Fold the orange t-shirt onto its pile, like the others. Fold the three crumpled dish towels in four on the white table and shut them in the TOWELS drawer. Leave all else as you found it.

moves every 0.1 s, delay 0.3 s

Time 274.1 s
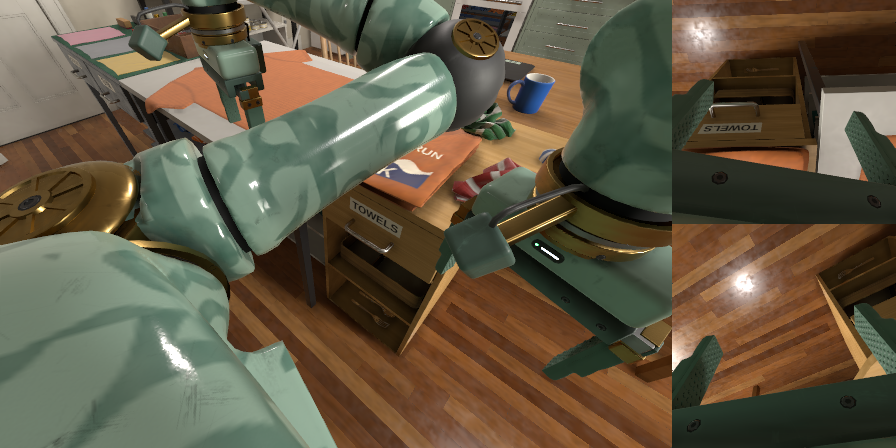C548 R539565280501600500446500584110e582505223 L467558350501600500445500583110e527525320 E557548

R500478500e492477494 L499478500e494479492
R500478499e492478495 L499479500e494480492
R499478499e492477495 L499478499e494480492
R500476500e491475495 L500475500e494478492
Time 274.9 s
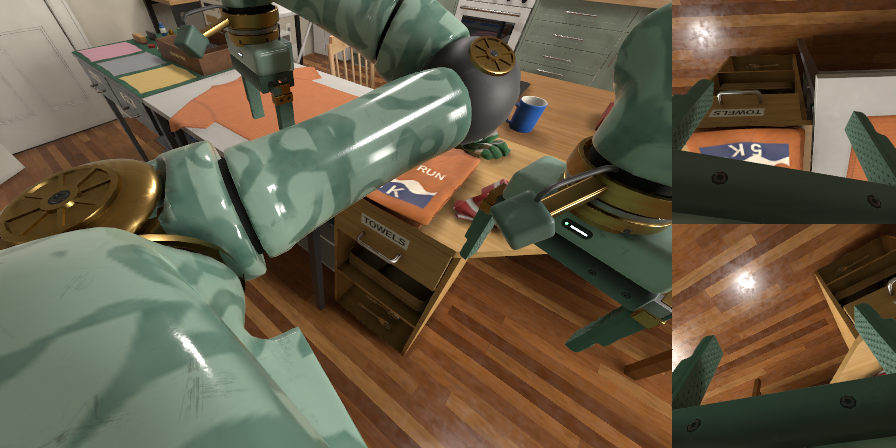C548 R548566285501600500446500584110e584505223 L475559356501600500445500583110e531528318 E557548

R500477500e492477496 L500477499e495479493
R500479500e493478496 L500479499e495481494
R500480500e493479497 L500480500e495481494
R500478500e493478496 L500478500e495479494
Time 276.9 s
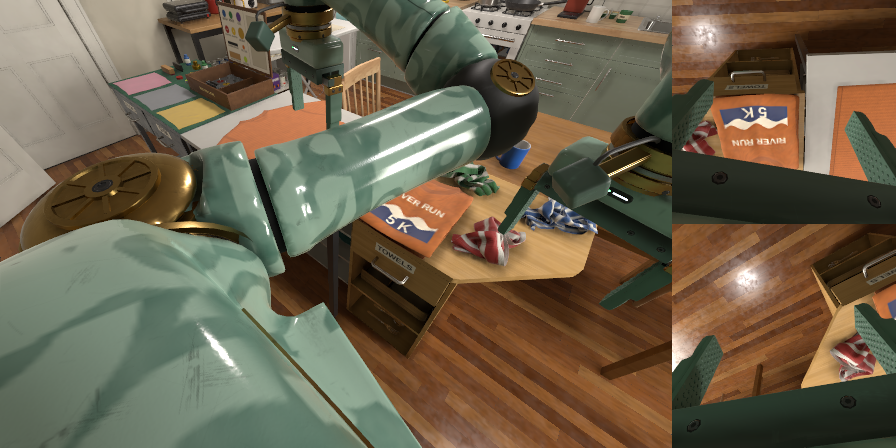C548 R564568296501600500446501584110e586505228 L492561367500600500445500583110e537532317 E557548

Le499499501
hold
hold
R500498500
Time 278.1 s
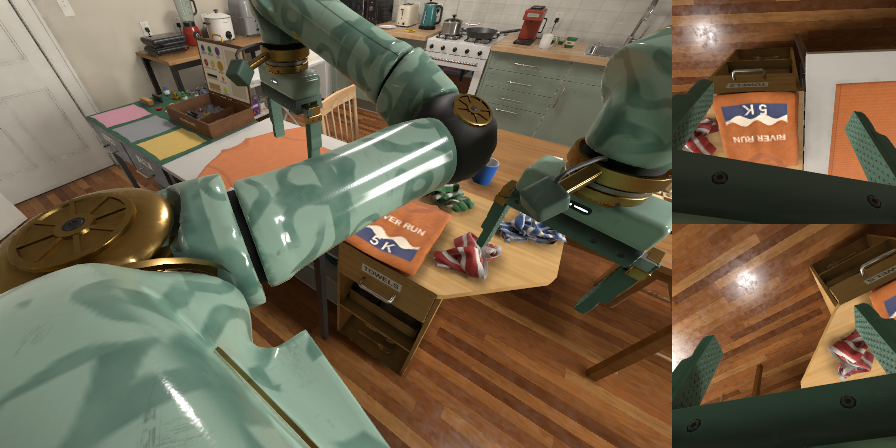C542 R558571303500600500437500577110e586508237 L478565365500600500436500577110e527536320 E550542

hold
hold
hold
hold
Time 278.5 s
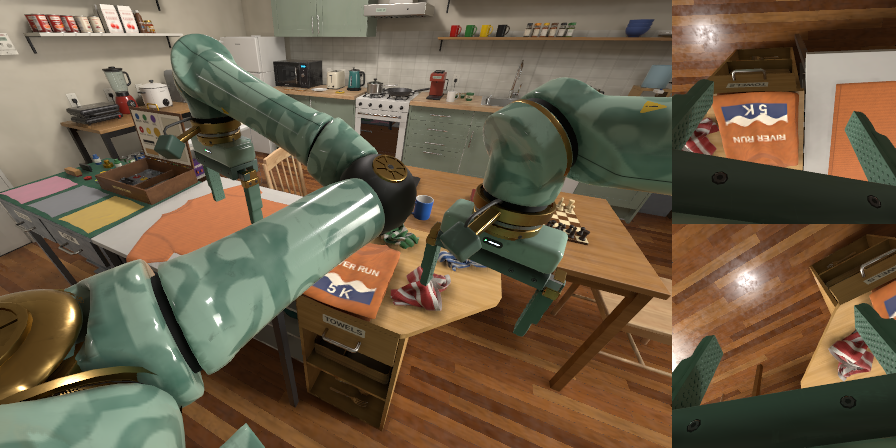C535 R545574310500600500424500565110e584510250 L455567358500600500424500565110e511538322 E540535

hold
E507500
E528502
E561504
E595506
E620507
E628508
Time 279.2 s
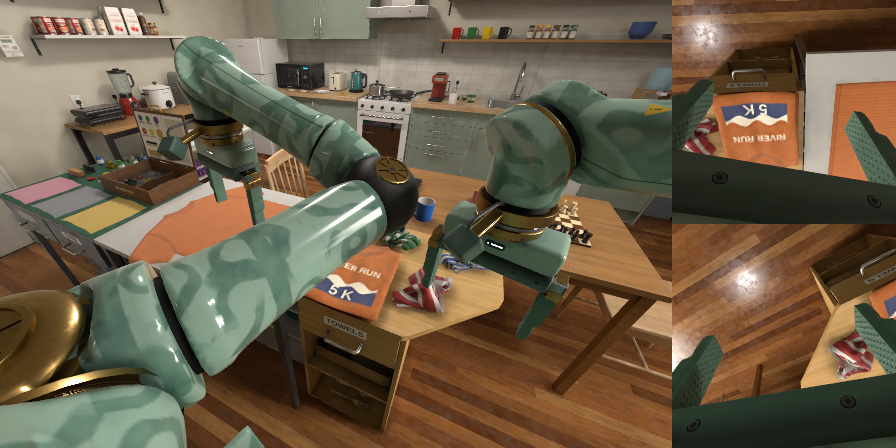C534 R547574309500600500426500567110e584510248 L459567359500600500425500567110e514538322 E542534

E619507
E593506
E557503
hold
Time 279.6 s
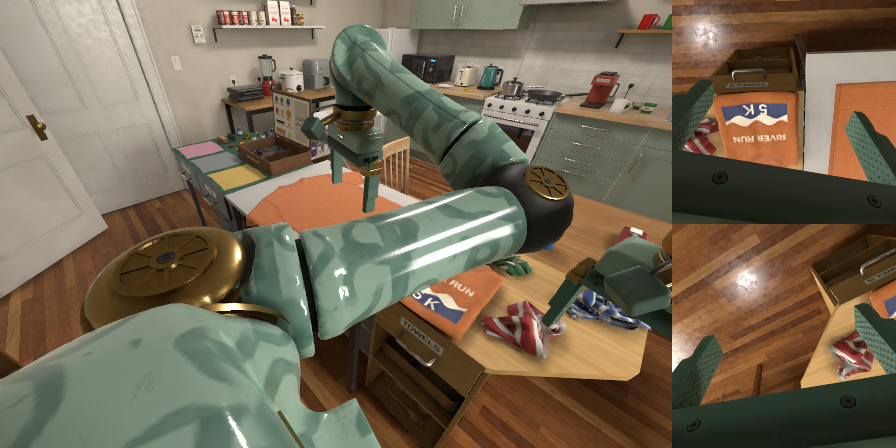C536 R576573281500600500462500592110e584510210 L518567364500600500461500592110e552538307 E567536

hold
hold
hold
hold
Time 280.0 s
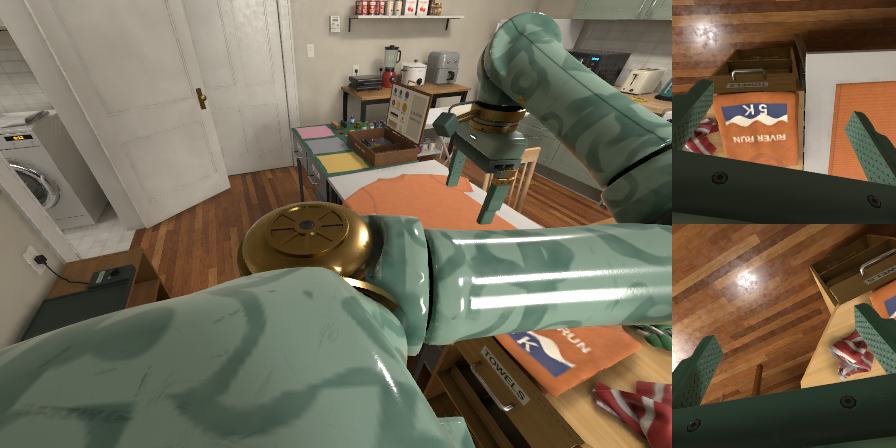C537 R589573255500600500493500600110e574509185 L559566352500600500492500600110e574538287 E585537

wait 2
R498500500500500501500
R496501502502502503500
R493502504505504506500
R489503506507507509500e506509493
R486503508509509512500e506509491
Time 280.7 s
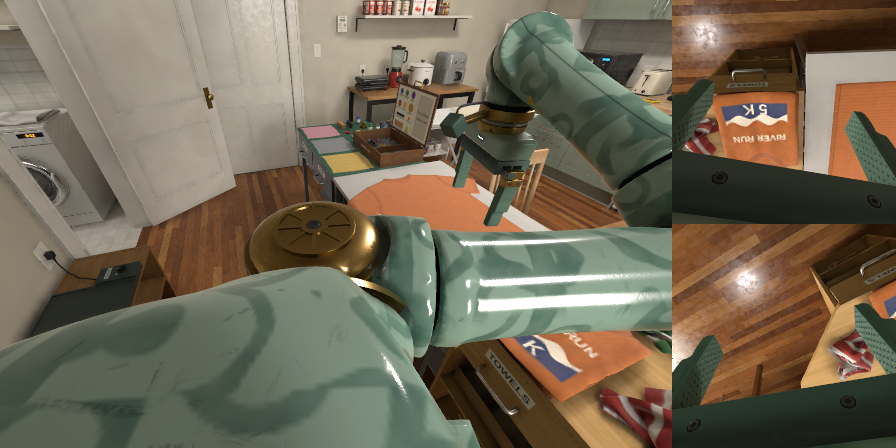C537 R589573254500600500494500600110e573510184 L560566351500600500493500600110e574537286 E586537

R484501509511511516500e508514486
R481499511513514520500e510521481
R481495512514517523500e510523480
R482491513514520527500e509526477
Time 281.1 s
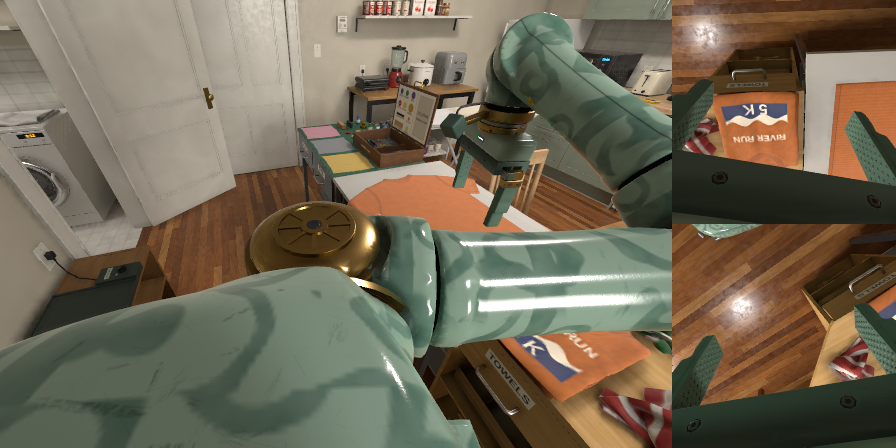C537 R585575257488599510504491599110e575513181 L560567351500600500493500600110e574538286 E586537

R484485514515523531500e509530475
R488479513515525535500e507533471 L499499500
R496473510514528540500e505536470
R506469506513530545500e502540467
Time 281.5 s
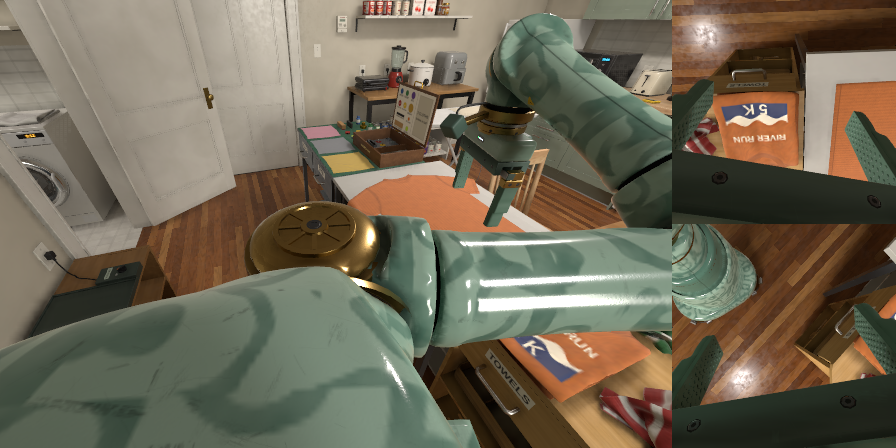C537 R577573262463586534533478592110e579522173 L560567351500600500493500600110e574538286 E586537

R518466500512531549500e499543466
R530467493511531553500e494544463
R544469484510532558500e489545461
R556476473510532562500e484545459
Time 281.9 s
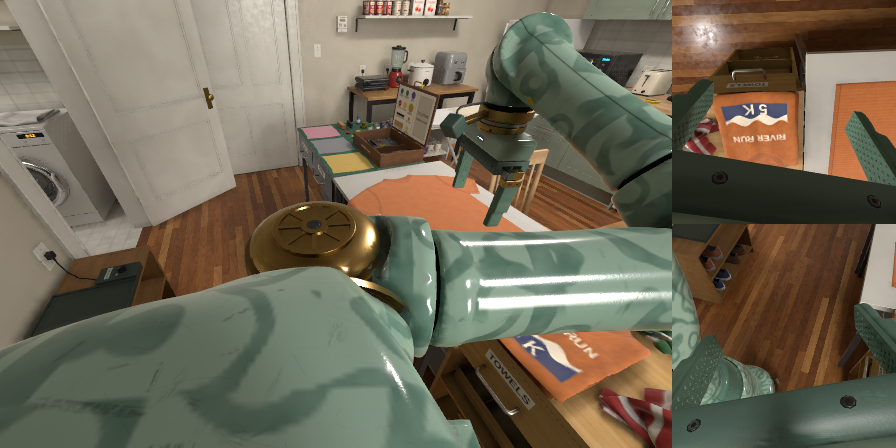C537 R575563266445549568575493565110e582537161 L560567351500600500493500600110e574538286 E586537

R566488461510530566500
R573503449510529569500
R576519438511527571500
R573537428513526573500
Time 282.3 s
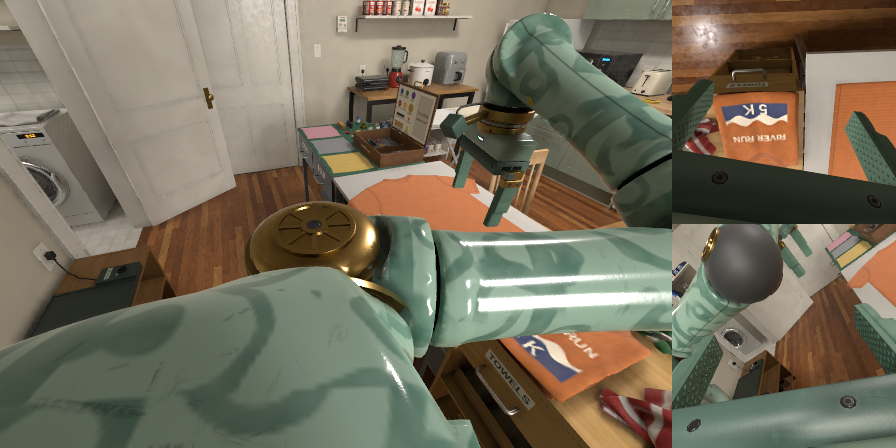C537 R592551261466498594579553530110e577554145 L560567351500600500493500600110e574538286 E586537

R563554419515525573500
R550569413516525573500
R534580409518525573500
R515586410519525571500
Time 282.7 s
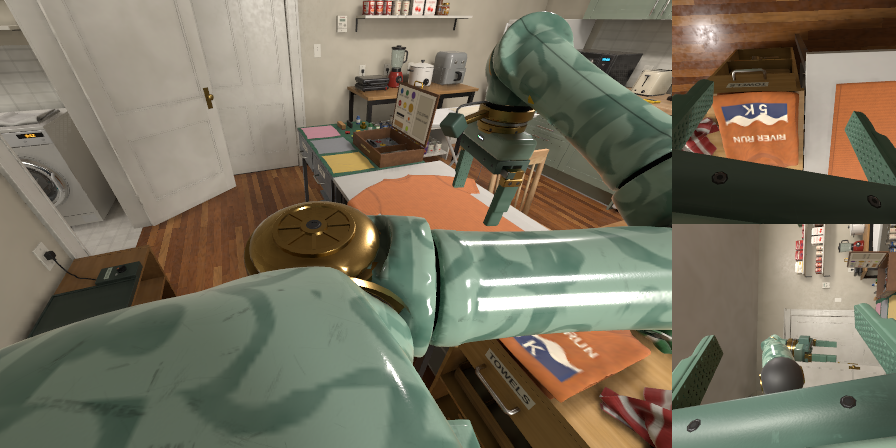C537 R622557236523476594505597524110e565569128 L560566351500600500493500600110e574537286 E586537

R496588412519526569500
R481578423515526562500
R475558439507523550500e467498482
R474540454500518539500e475499488
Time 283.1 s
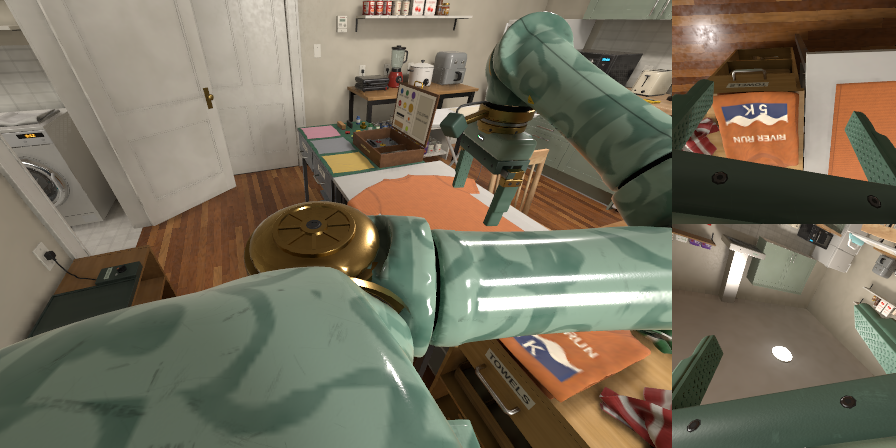C537 R637589199567505574434549557110e546575112 L560566351500600500493500600110e574537286 E586537

R472529461497514533500e480498491
R468524463496513531500e483497492
R464519465495512529500e484496492
R461515466494511527500e485495493
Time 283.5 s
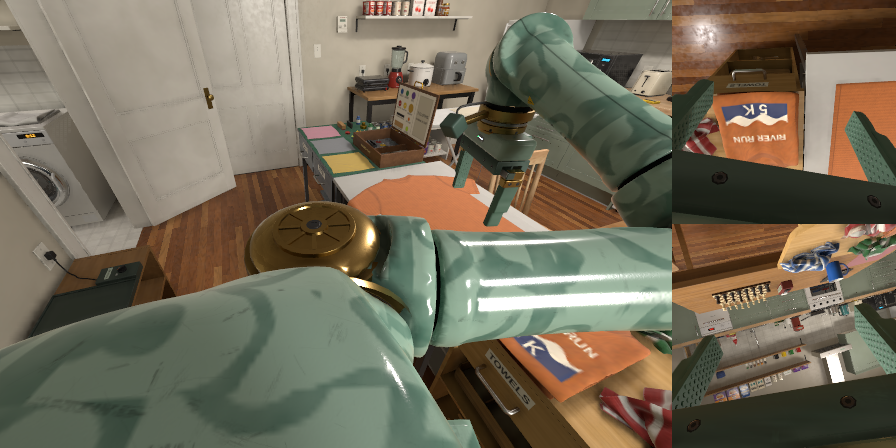C537 R628615172569550553443491582110e531574103 L560567351500600500493500600110e574538286 E586537

R461509469493509525500e487494494
R460505470492508523500e488493494
R462502471492507521500e489494494
R463499472491506519500e490493495
